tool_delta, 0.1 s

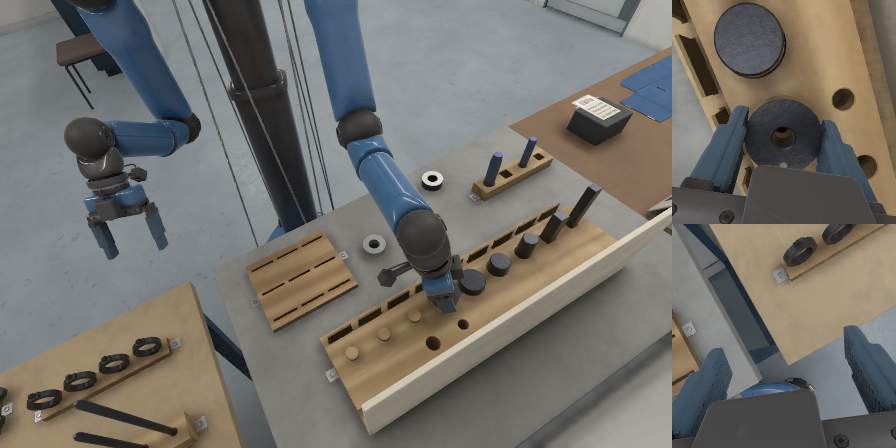R -474 555 403, 7 87 -49, -99 0 -15, 94. L 149 673 325, 29 96 0, -2 1 -100, 57. Base. Camera 760, -9 79 61, 99 11 0

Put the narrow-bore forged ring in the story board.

R499500499 L501499498500500500490 B500500500
